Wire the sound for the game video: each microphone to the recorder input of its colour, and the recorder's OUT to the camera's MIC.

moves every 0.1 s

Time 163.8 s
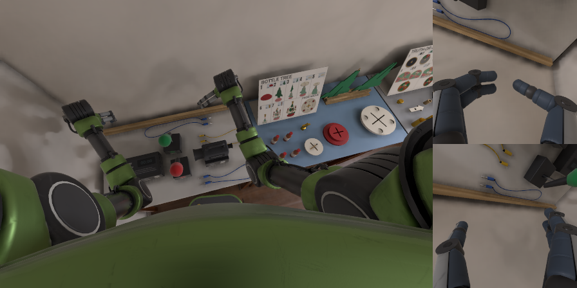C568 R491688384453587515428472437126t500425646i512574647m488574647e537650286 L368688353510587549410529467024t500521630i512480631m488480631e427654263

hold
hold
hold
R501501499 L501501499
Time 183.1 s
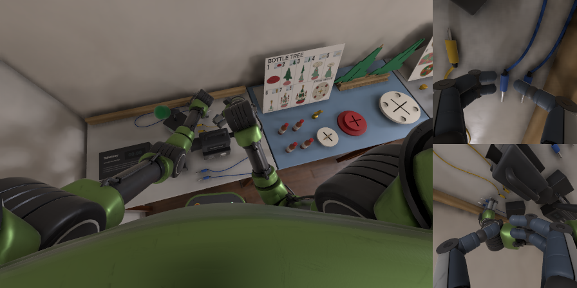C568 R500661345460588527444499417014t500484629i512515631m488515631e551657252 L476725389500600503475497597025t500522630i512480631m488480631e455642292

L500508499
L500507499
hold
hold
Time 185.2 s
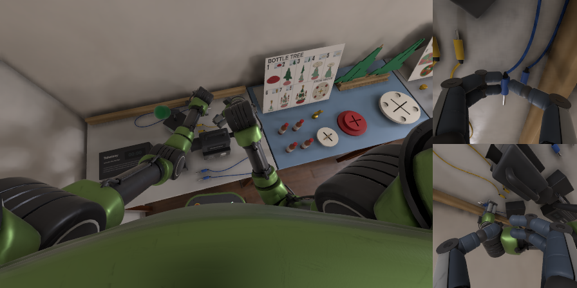C568 R500661345460588526444499417014t500484629i512515631m488515631e551657252 L477720389500600503475497597008t500513628i512488630m488489630e455643290

hold
R496503502500498500500t500492500i500508500m500509500 L494491501498496500500t500489494i500509495m500508496
R491506505500496500500t500486500i500514500m500514500 L488482503496492499500t500483488i500514492m500514492
R486511509499494500500 L479472506494488496500t500481485i500517489m500516490
R483514512499492500500 L472467507493484494500m500517490
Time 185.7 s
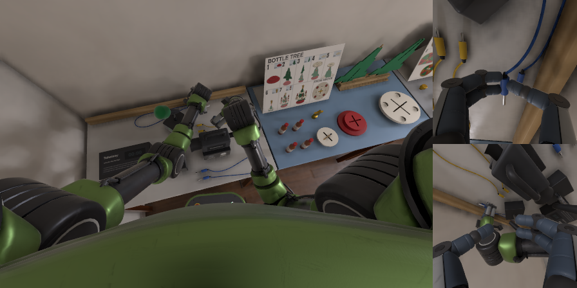C568 R498663346459588525447499415036t500472629i512526631m488526631e550657253 L473716390501600499469501595005t500511626i512488630m488489630e454642292

R480516513498491500500 L466465507492482492500t500483488i500518489
R479517513498491500500 L463465505492481491500t500484490
R479517513498491501500 L461467503492481489500m500517489
R480518513498491501500 L459468501493482488500
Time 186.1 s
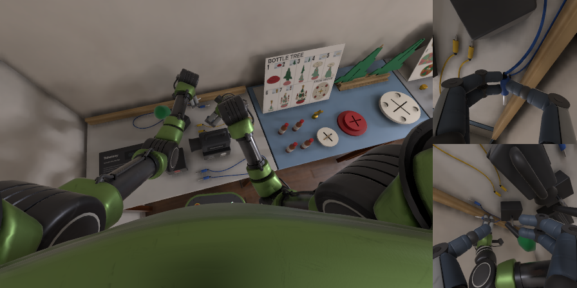C568 R491668350457588518456497410042t500470629i512529631m488529631e547657258 L462705391512599492450513586004t500510626i512488630m488489630e449641296

R480518514498490502500 L457471499493482487500
R479518514498490502500 L454475495493483486500
R478519514497490502500 L452482491492484485500
R476520515497490503500 L450488486491485484500
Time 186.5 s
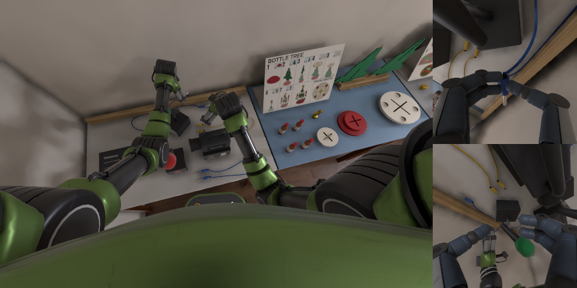C568 R485675355453588511466493406042t500470629i512529631m488529631e544656263 L448697391529595488438528573004t500510626i512488630m488489630e441640298

R475521516496489504500 L448498478490487483500
R474522516495488505500 L448506471489489483500
R473523517493488506500 L451513461487492483500t500484491i500518488
R472524517492488507500 L456516453487494483500
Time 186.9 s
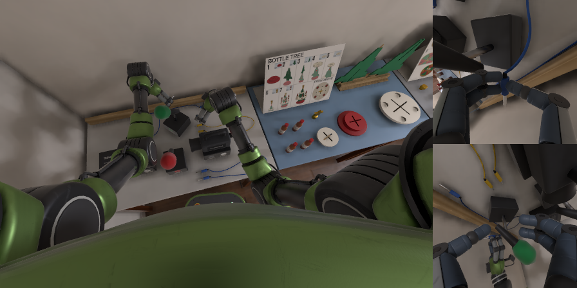C568 R476682360449586499479486403042t500470629i512529631m488529631e541655270 L432697382549586482436548560004t500510626i512488630m488489630e431641296

R472524516491489507500 L464516445487496484500
R472524515490489508500 L473515440487498485500
R473524514489489509500 L486516436487500487500
R473524514489490510500 L497518436486501489500t500485491i500519487m500517488
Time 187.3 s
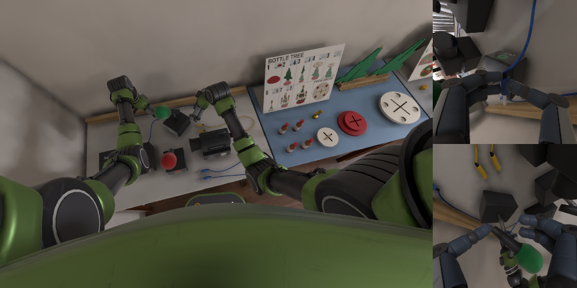C568 R468689365444581484492476403042t500470629i512529631m488529631e536652281 L423702366562574474443565550005t500510626i512488631m488489630e425644288

R473524512489491510500 L508523441486502493500
R474523509490492509500 L514527449487503496500
R477521504492494507500 L514528462490502498500
R481519499495497505500 L511525475493502499500
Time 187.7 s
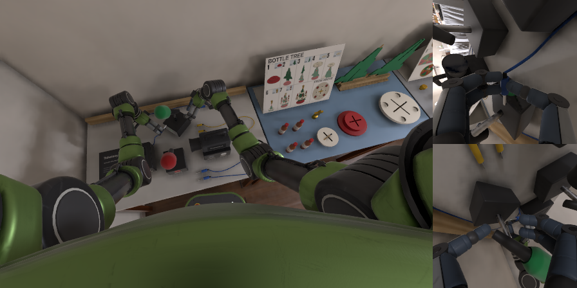C568 R458697368438572468505464407042t500470629i512529631m488529631e531646293 L425710348567564463450576541005t500510627i512488631m488489630e427649280

R484516495 L506519487
R486514493 L503514494
R487513492 L502510498
R489512492 L501508499
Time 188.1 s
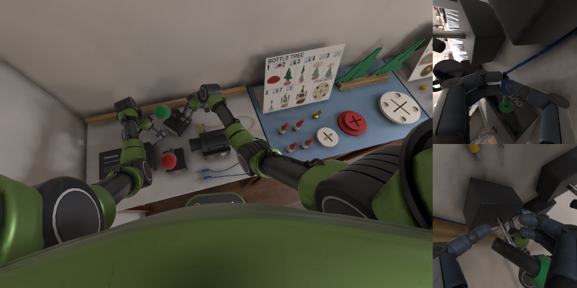C568 R452703367436569465508461408042t500470629i512529631m488529631e529645294 L427717343567562459451579538005t500510627i512488631m488489630e427649280

R492508494 L501505499
R496504496 L501503499t500485492i500519486m500518487
R499501498
hold
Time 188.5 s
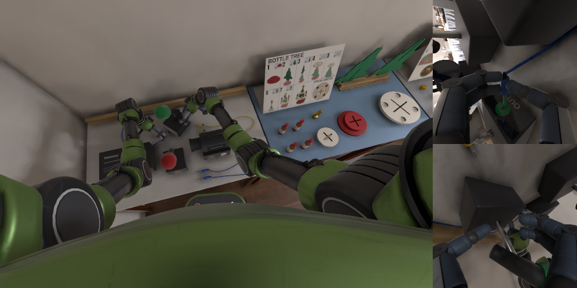C568 R450705366436569465508461408042t500470629i512529631m488529631e528645294 L427718343567562459451579538005t500510627i512488631m488489630e427649280

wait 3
R502499499
L502499500
hold
hold
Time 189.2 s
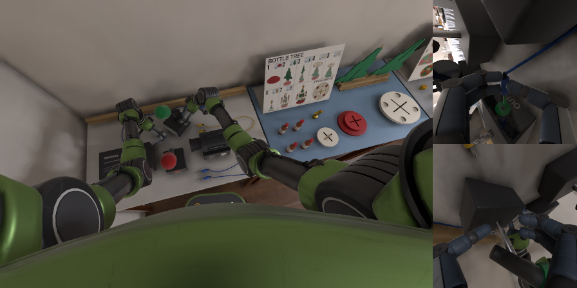C568 R450706366436569465508461408042t500470629i512529631m488529631e528645294 L427718343567562459451578538005t500510627i512488631m488489630e427649280

L501499499
hold
Lt500486493i500519485
hold
R498500499 L501498500500501500500
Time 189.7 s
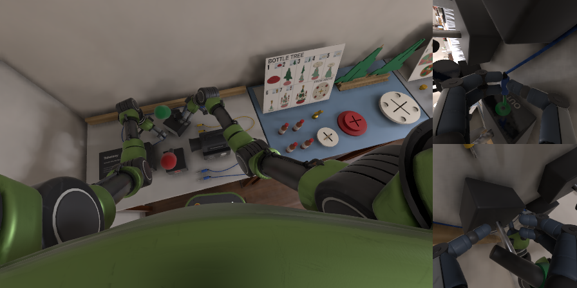C568 R450706366436569465508461408042t500470629i512529631m488529631e528645294 L427718343567562459451578538005t500511627i512488631m488489630e427649280

R496501500 L501498501500503500500
R496503500 L501497502500505500500
R497505499 L500497502501506500500
R498506499 L501497503
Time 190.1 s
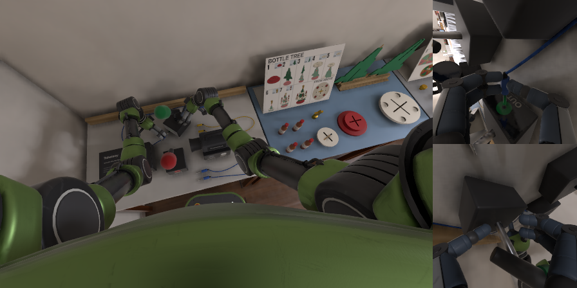C568 R449706366436569465508461408042t500470629i512529631m488529631e527644295 L427718344566562457452579540005t500511628i512488630m488489630e427648282

R499506498 L503498503
R499507498 L504499504
R499508497 L504499504
Rt500497502 L503499504
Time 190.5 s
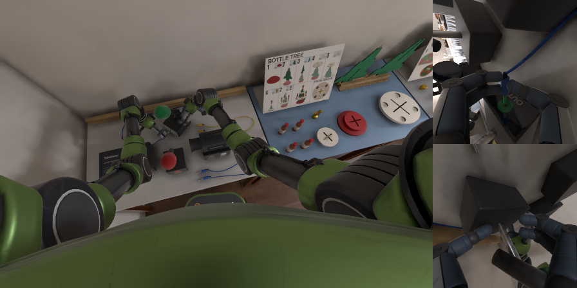C568 R448708366436569466508462408039t500472628i512529631m488529631e526644296 L428718345564562455454578542005t500511628i512488630m488489630e427647284

Rt500496503
R500506495t500495504
Rt500493504 L501499500
hold
Rt500492505
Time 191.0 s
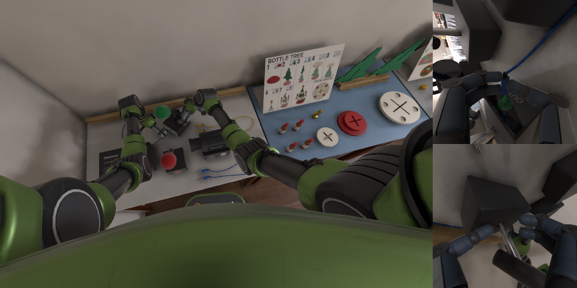C568 R448708367436569466508462408038t500474627i512529631m488529631e526644295 L428717346564562455453578541005t500511628i512488631m488489630e427647284

Rt500491505 Li500520484m500518486
Rt500490505
R499507495t500490505 L501499501
R498509494t500489505 L503499503
R497510493t500488505 L504499505
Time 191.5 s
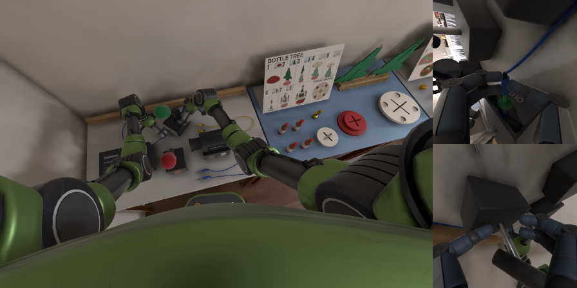C568 R448708367436569467508463408038t500473628i512529631m488529631e526644296 L428717347564562455453578541005t500511628i512488630m488490630e426647285

R497512492 L505499505
R496512492t500487506 L505499506
R496512491t500486506 L505500506
Rt500485506 L505499508
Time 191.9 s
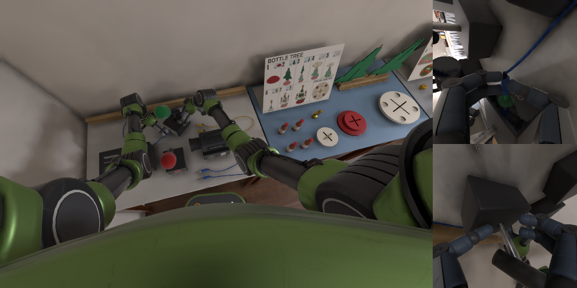C568 R448708367436570468507464407038t500473628i512529631m488529631e526644296 L429717348564562455453578541005t500511628i512488631m488490630e426646287

Rt500484507 L506499509
L506499509
R496512491t500483507 L506499509
L506498509501500500500
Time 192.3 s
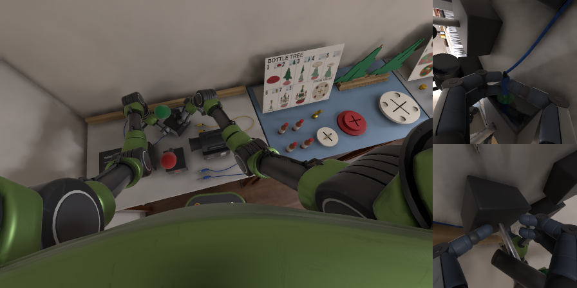C568 R448708367436570468507464407039t500473628i512529631m488529631e526644296 L431718351564562455453578541005t500511628i512488631m488490630e426645289

Rt500482507 L506498509
R495513491t500482507 L506498509
Rt500481507 L506498510
L506498509
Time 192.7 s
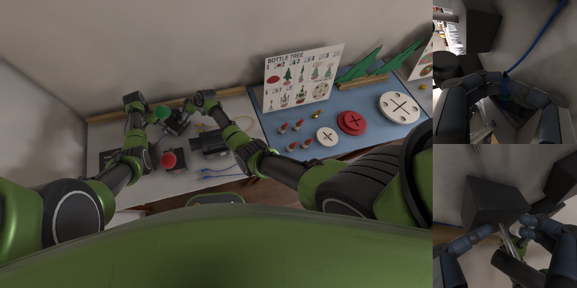C568 R448708367436570469506464407039t500472628i512529631m488529631e526645296 L432718352565562455453578541005t500511628i512489631m488490630e426644290

R495513491
hold
hold
Lt500481485i500517489m500515490
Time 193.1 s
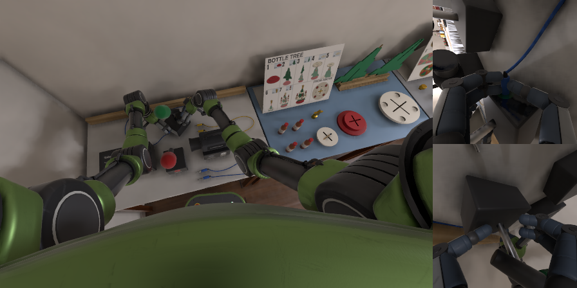C568 R448708368436570469506464407040t500472628i512529631m488529631e526645296 L432718353565562455453578541005t500511628i512489631m488490630e427644291

R496513491
hold
R497511492 L502498503
R499510494 L501498501
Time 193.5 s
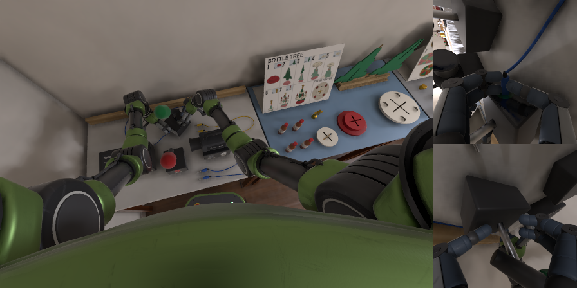C568 R448708367436570469506464407040t500472628i512529631m488529631e526645295 L432718353565562455453578541005t500511627i512488631m488490630e427644291

R500508495 L501498499
R501507497 L500498498
R501507497t500482507 L500498498500500500500
hold
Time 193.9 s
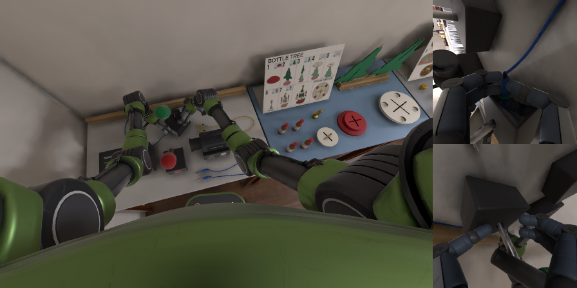C568 R448707367436569467507463407040t500471629i512529631m488529631e527644295 L432718352565562456453578541004t500511627i512489631m488490630e427644290

Rt500481506
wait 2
R500506497t500481505 Lt500490494i500509495m500508495
R501504498t500480505 L501499499t500501500i500501500m500501500
R501502499 Lt500501500i500499500m500499500
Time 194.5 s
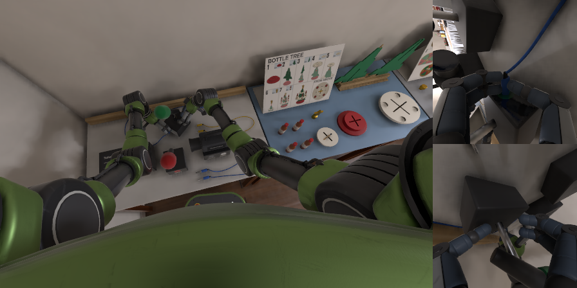C568 R448707367436569467508462408042t500470631i512529631m488529631e527645295 L432717352565562456453578541007t500513627i512488631m488490631e427644290

R501501500t500481504 Lt500502500i500497500m500497500
R500500501 Lt500502500i500496500m500495500
R501499502t500475505i500506504m500507504 L500500500t500499499i500499500m500499500
R505494502t500467512i500515516m500515516 L497497500t500499499i500499500m500499500
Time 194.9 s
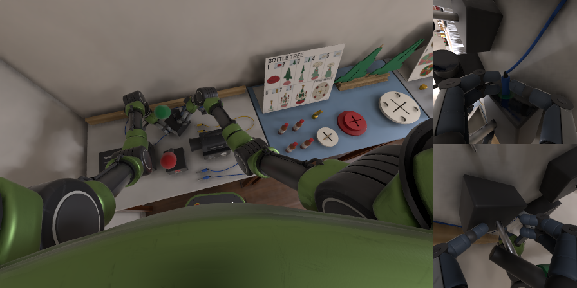C568 R448706367436569466508462408052t500463634i512533634m488533634e527644295 L432717352565562456453578541011t500514627i512486631m488486631e427644290

R510490502t500465511i500521515m500521515 L494495501
R514487503t500459505i500520509m500520509 L491493502
R515487505t500455496i500523502m500523502 L489493503t500500501m500499500
R516487507500500499500t500458492i500519501m500519501 L488493503501499501500t500501502
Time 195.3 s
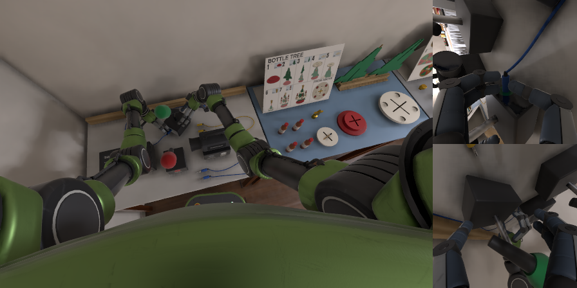C568 R453701368436569466508462408119t500425644i512561647m488561647e529645295 L429715353565562456453578541011t500514627i512485631m488486631e426644291

R514488503500502498500t500480494i500515500m500515500 L486492503t500502502m500499500
R512489500503505495500t500503503i500509500m500509500 L484493500504498504500
R510494497506508492500t500510506 L482494498508498507500t500501501
R507498496509511489500t500510505 L480497499511497509500t500501501i500500499
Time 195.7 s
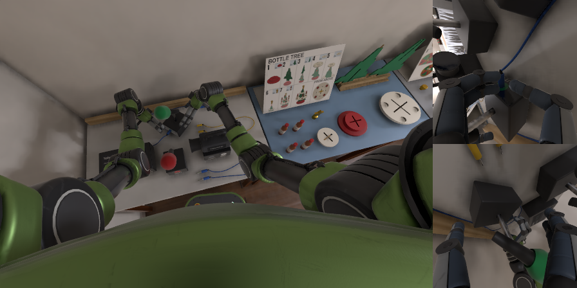C568 R456698367438573470502464407126t500420644i512574647m488573647e531647290 L425714352563566459450575543013t500515629i512485631m488485631e425645286

R504500496511513487500 L479499501512497511500
R500500495512514487500 L478500503512497511500
R497500494512515487500 L478500504511497510500
R496500492512516487500 L478500503508498507500
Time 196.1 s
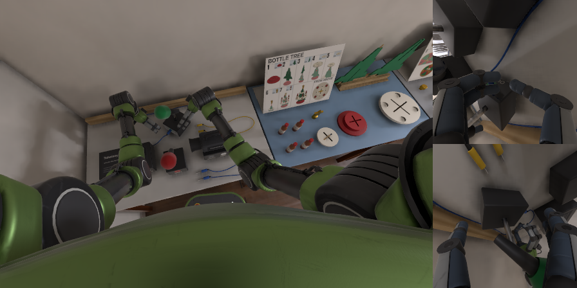C568 R456699367448585491481478404126t500426646i512574647m488574647e531650284 L416714354555579472439561551014t500516630i512485630m488485631e427648280

R495499490511517488500 L478499502504499504500
R494499487509518488500 L478498499497501498500
R493498486507519489500 L478497497491503493500
R493498486505519490500 L480495495488504489500
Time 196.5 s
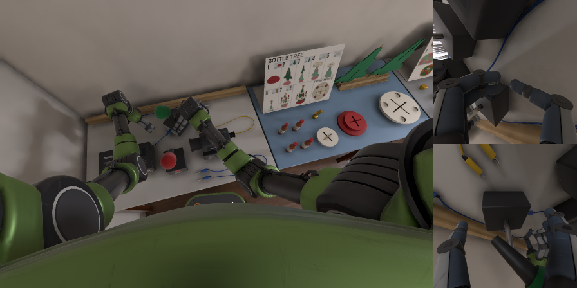C568 R454699364460591509460491409126t500426646i512574647m488574647e528651279 L409714354557576469442564550014t500516630i512485630m488485631e423647283

R493498487504517491500 L483494493486504488500
R494499489503514492500 L487494492488503489500
R495499491503511493500 L491494493490502491500
R497499494 L495495494
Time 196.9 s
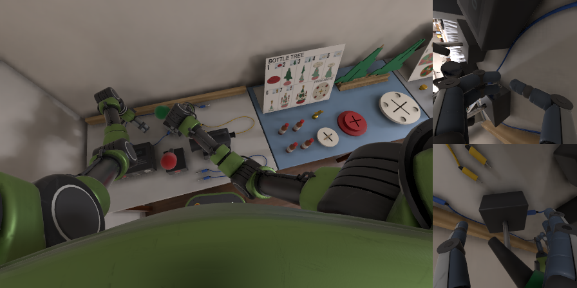C568 R453699360470594518445499416126t500426646i512574647m488574647e525650277 L405712352565563457452577542014t500516630i512485630m488485631e416639293

L498496496497501497500
hold
L501499499
hold
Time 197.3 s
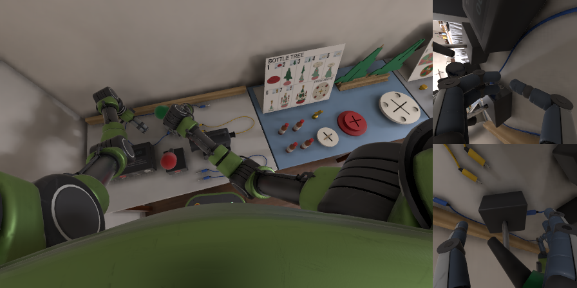C568 R452699360471594519444500417126t500426646i512574647m488574647e523650277 L404711351565562456454579541014t500516630i512485630m488485631e414638295

R501499499
hold
hold
R500505500
R498510501
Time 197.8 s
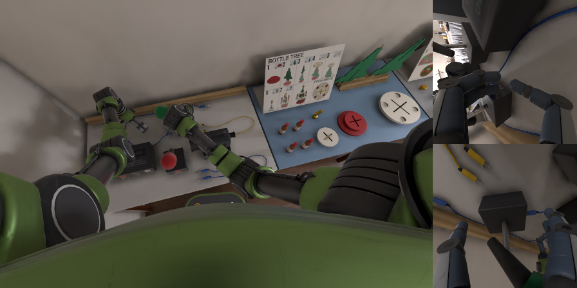C568 R452700360471594519444500417126t500426646i512574647m488574647e523650277 L404712351565562456454578541014t500516630i512485630m488485631e414638295

R497514502
R496515502
R495516502
R495517502
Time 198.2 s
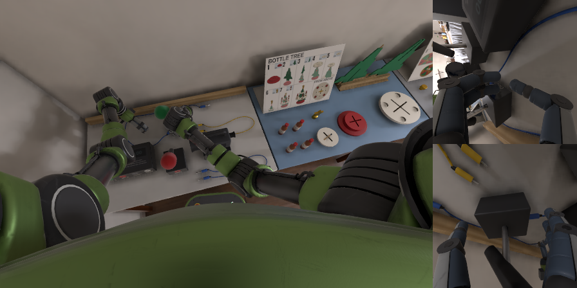C568 R450705361471594519444500417126t500426646i512574647m488574647e522649278 L404712351565562456453578541014t500516630i512485630m488485631e414638295

R496516503
R496516503
R496516503
R496516502
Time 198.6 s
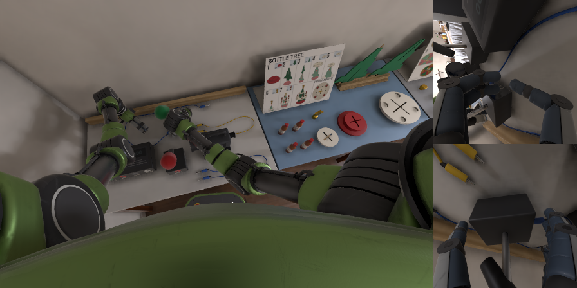C568 R449710362471594519444500417126t500426646i512574647m488574647e520648280 L404712351565562456453578541014t500516630i512485630m488485631e414638295

R498511501
hold
hold
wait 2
Rt500504500i500495500m500495500
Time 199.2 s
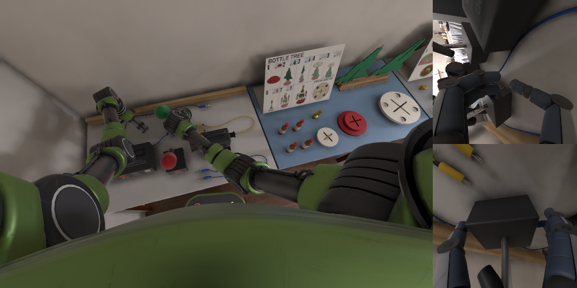C568 R448713363471594519444500417126t500425646i512574647m488574647e519647281 L404712351565562456453578541014t500516630i512485630m488485631e414638295

hold
Rt500501499
Rt500497499i500497499m500497499
Rt500497500i500497500m500496500
Ri500496499m500496499
Ri500496500m500496500
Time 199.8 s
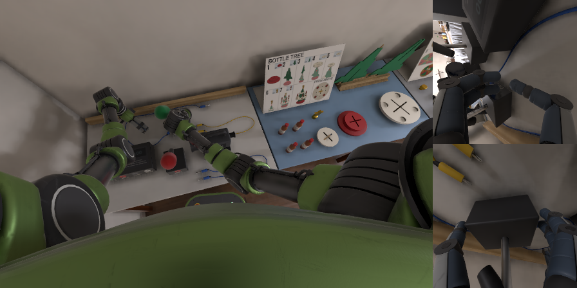C568 R448713363471594519444500417121t500425646i512564647m488563647e519647281 L404712351565562456453578541014t500516630i512485630m488485631e414638295

Ri500496500m500496500
Ri500495500m500495500
Ri500495500m500495500
Ri500495500m500495500
Ri500495500m500495500
Ri500495500m500499500
Rt500501500i500499500m500499500
Rt500516505i500489501m500488501
Rt500533507i500476501m500475501
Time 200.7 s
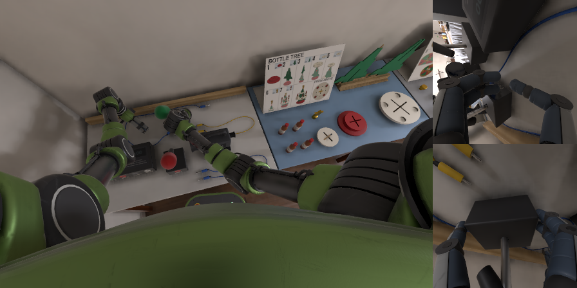C568 R448713363471594519444500417112t500428646i512556647m488557646e519647281 L405712351565562456454578541014t500516630i512485630m488485631e414638295

Rt500544505i500466498m500466498
Rt500541504m500466498
R500499499t500540503i500465498m500464498
R500497499i500464498
R500495499i500464497
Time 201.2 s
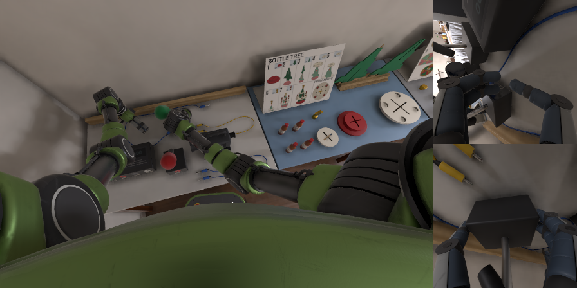C568 R448713363472594519444500417106t500433647i512556647m488557647e519647281 L404712351565562456453578541014t500516630i512485630m488485631e414638295

R500492499
R500489499
R500485499
R500483500 L502498498
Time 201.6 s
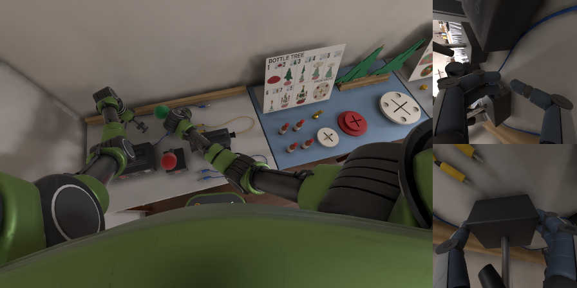C568 R449712362472594518444500417106t500434648i512556647m488557647e519647280 L405712351565562456454579541014t500516630i512485630m488485631e415638294

R500483499t500540503i500466498m500466498
R502486499
R503482498
hold
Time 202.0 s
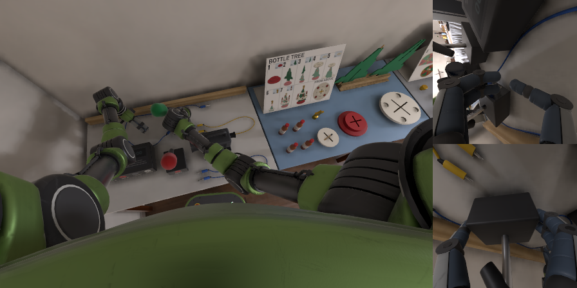C568 R449709362472594519444500417105t500434648i512557647m488557647e520647280 L405712351565562456454579541014t500516630i512485630m488485631e415638293

hold
hold
hold
R501491498501499501500
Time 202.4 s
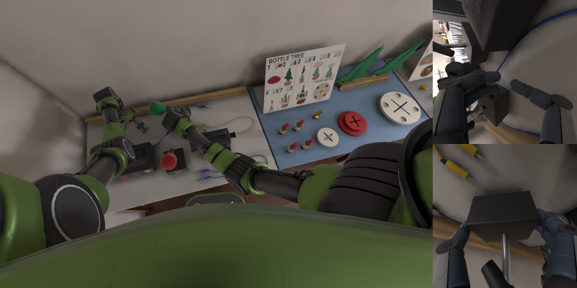C568 R449708362472594518444500417105t500435648i512557647m488557647e520648280 L405712351565562456454579541014t500516630i512485630m488485631e415638293

R500491497501497501500
R498491495501494501500
R497492492501490501500
R494493489501486501500
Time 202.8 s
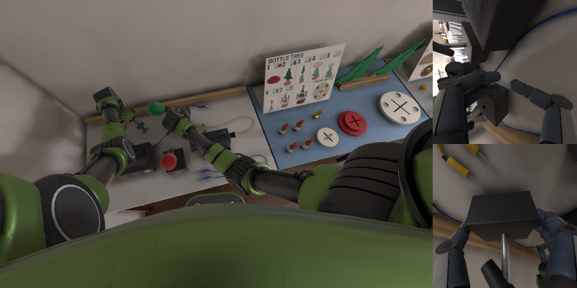C568 R448708361472594518448500414105t500434648i512556647m488556647e520648279 L405712351565562456453579541014t500516630i512485630m488485631e415638293

R492493485500482501500
R490494483500479502500
R489495481499477502500
R488496480499476502500
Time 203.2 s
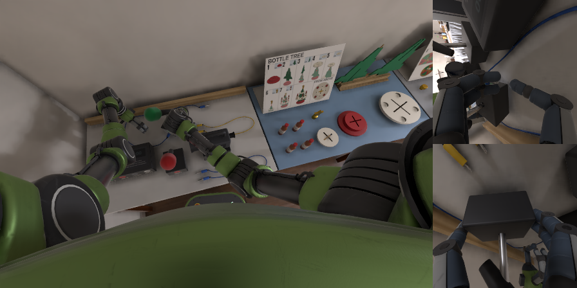C568 R445707358469594513467502406105t500429646i512552648m488551648e522649277 L404712350565562456453579541014t500516630i512485630m488485631e414638293

R488497479498477501500
R490496482499479501500
R492495486499482501500m500469497
R496496490499486501500
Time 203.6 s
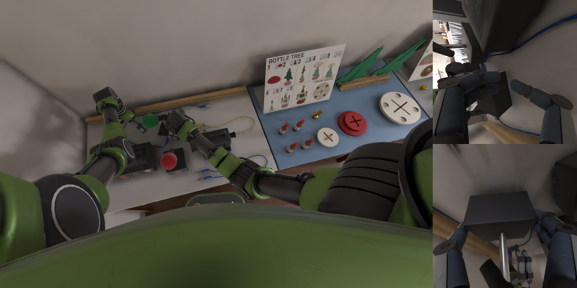C568 R442707354466594506485501401105t500431646i512553648m488553648e524650276 L405712351565562456454579541014t500516630i512485630m488485631e415638294

R498497492499489500500
R499499493
R500503494
R500506494
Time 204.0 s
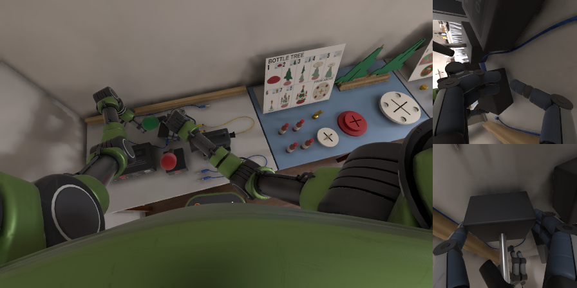C568 R441708353466594503493500400105t500430646i512553648m488553648e524650276 L405712351565562456453579541014t500516630i512485630m488485631e414638293

R500508494
R499509495
R498509495
R497507494t500542504
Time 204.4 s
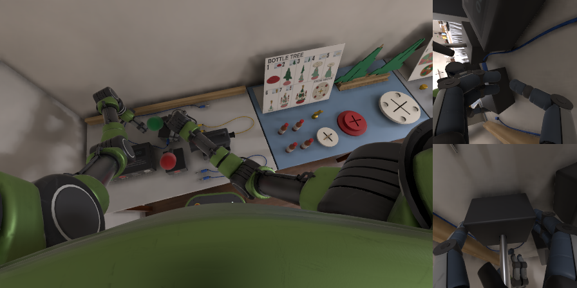C568 R441710353466594502493499400105t500430646i512553648m488553647e523650277 L404712351565562456453578541014t500516630i512485630m488485631e414638294

R497505494
hold
R496508494t500531505i500476498m500476499
Rt500510503i500492500m500492501
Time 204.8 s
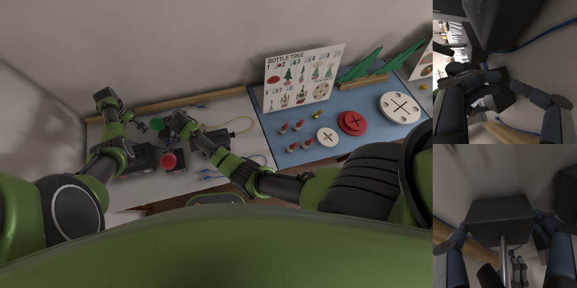C568 R441712353465594501494499400106t500430646i512553648m488553647e523650277 L404712351565562456453578541014t500516630i512485630m488485631e414638294

Rt500499500i500501500m500501500
Rt500499500i500502500m500502500
R498502495t500499501i500504500m500504500
Ri500505500m500505500
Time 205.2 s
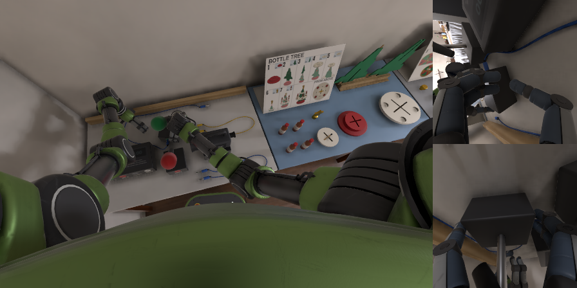C568 R440712353465594502494500400114t500424645i512556648m488556647e523650277 L405712351565562456454579541014t500516630i512485630m488485631e414638295

Ri500515500m500517500
Rt500502501i500516499m500516500
hold
R503502498500500500500i500505499
